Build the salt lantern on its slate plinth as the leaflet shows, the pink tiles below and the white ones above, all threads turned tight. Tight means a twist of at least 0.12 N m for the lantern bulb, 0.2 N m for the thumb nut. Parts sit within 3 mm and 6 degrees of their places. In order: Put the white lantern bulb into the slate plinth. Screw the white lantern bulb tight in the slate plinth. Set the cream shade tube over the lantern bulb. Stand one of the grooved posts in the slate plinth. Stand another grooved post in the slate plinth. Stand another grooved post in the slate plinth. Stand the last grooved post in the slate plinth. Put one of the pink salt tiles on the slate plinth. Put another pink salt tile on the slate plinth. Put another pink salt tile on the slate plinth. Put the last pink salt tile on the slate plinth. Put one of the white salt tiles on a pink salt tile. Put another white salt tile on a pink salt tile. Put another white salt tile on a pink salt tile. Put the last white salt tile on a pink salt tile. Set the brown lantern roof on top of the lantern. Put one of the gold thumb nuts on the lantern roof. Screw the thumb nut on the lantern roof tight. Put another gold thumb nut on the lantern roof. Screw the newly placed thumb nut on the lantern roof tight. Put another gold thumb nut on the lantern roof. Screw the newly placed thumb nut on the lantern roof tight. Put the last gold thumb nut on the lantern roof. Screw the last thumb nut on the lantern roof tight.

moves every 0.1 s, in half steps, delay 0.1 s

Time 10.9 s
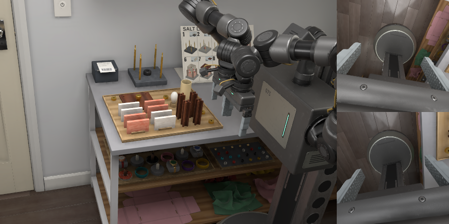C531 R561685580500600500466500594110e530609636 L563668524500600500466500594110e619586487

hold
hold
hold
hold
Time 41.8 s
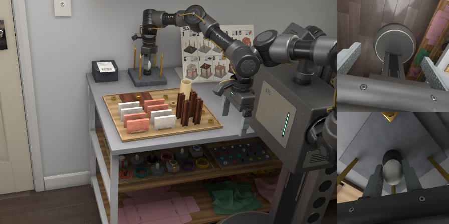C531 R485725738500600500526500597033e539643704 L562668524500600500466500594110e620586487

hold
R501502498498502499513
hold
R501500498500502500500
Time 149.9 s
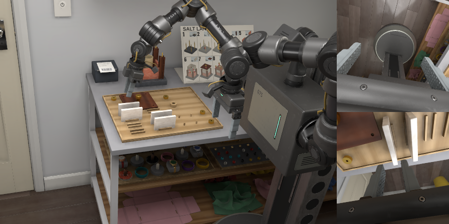C531 R468715642476597491536500407030e530619681 L554668521500600500466500594110e612586485

hold
hold
R500516500
R499534502
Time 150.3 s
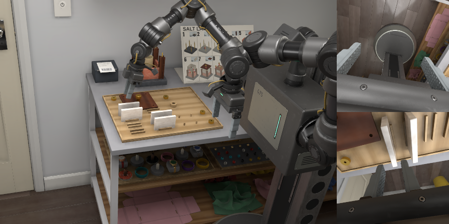C531 R468716642476597491536500407030e530620682 L554668521500600500466500594110e612586484

R500550500
R498556499
R500546500
R500530500
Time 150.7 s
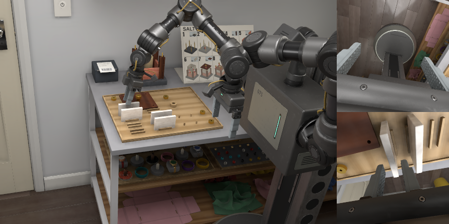C531 R467726642476597491536500407030e526625681 L554668522500600500466500594110e612586484

R503514500
hold
R500500500
R498500499500502500470
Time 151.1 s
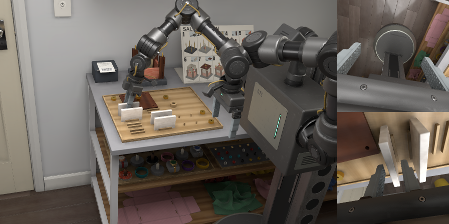C531 R468730642476597491536500407030e524627681 L554668522500600500466500594110e612586484

hold
R500500500
hold
hold
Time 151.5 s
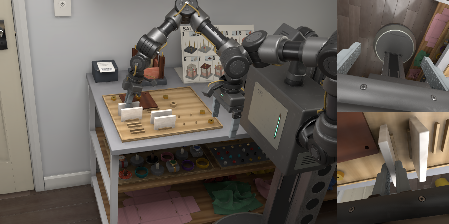C531 R467730642476597491535500406011e524627681 L554668521500600500466500594110e612586484

hold
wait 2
R500476500
R500448500
R501414498
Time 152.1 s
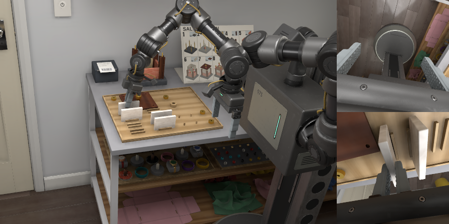C531 R467727642476597491535500406011e525626681 L554668522500600500466500594110e612586484

R502390501
R502376514
R504382534500500500500
R505402565
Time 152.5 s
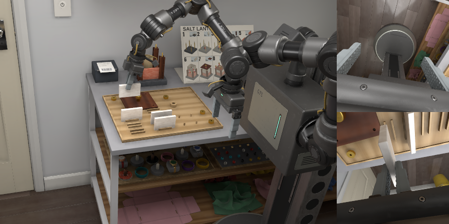C531 R468704644476597491535500406011e534615682 L554668521500600500466500594110e612586484

R506426593
R509456613
R509476623500502500500
R510486627
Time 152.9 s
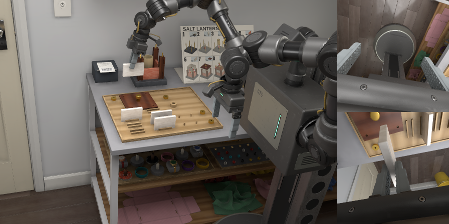C531 R470690665476596490535499406011e546611689 L554668522500600500466500594110e612586484

R511486630
R511486630
R511488630503502500500
R511488630
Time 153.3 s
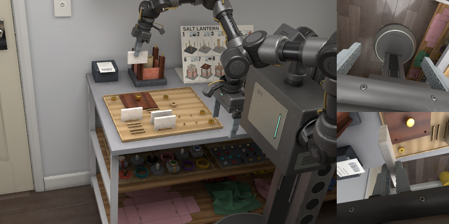C531 R472687692476596490535499406011e554613697 L554668522500600500466500594110e612586484

R509488629
R511486630500502500500
R511488630
R511488630503502500500
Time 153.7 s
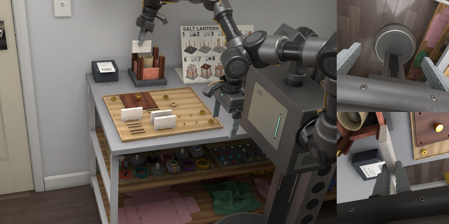C531 R475684719476596490533498406011e554615699 L554668522500600500466500594110e612586484

R510488627
R507490612
R506496590
R505508559
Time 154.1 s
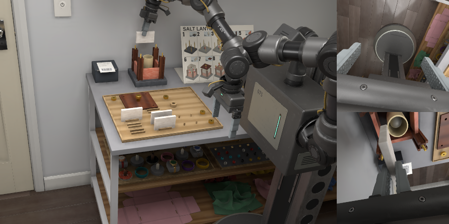C531 R477682744476597491533499406011e544622698 L554668522500600500466500594110e612586484

R504520531e487532513
R503514510e495516506
R502506501
hold
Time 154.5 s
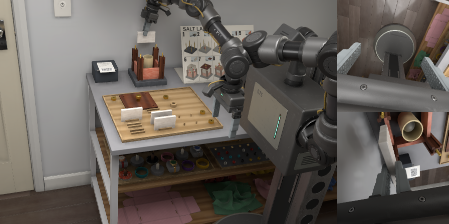C531 R478685751476597491533500406011e540629700 L554668522500600500466500594110e612586485

hold
R503512500499502504500
R503524500497502510500
R504528501495500509500
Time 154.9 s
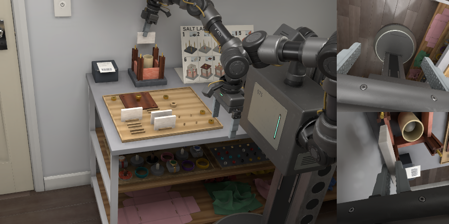C531 R478687750474596491532500405011e541629701 L554668521500600500466500594110e612586485

R504526501498500506500
R501520498
R500512497
R501508498
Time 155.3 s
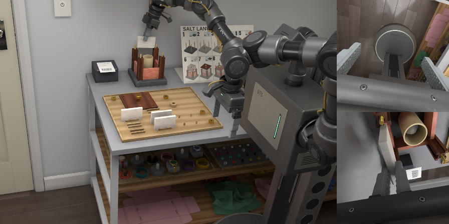C531 R478693751470595490532500405011e547630706 L554668522500600500466500594110e612586485

R503508500
R500508500502500494500
R496506499504500488500
R494504498503500490500
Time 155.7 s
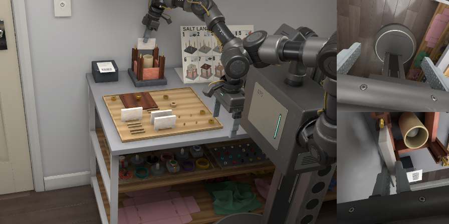C531 R478695751472596491532500405011e546631706 L554668522500600500466500594110e612586485

hold
hold
hold
hold
